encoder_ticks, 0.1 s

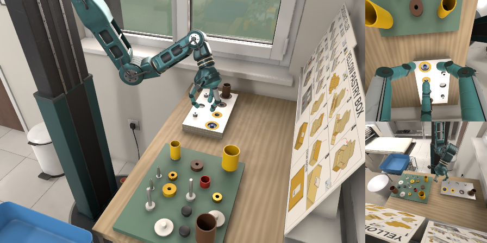R joints -26 17 107 -32 -97 -137, 477 128 195, 0 1 -100, -87 49 0, 52, tips 0 -34 152, 30 17 153, -29 17 152. Torso joints 840. Base. Camera 793 -720 810, -35 71 -61, 90 44 -1
1756,2245,3261,1686,945,494,52,0,-34,152,30,17,153,-29,17,152,840,0,0,2048

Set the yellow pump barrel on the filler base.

1832,2165,3328,1738,1000,424,52,0,-34,152,30,17,152,-29,17,152,840,0,0,2048
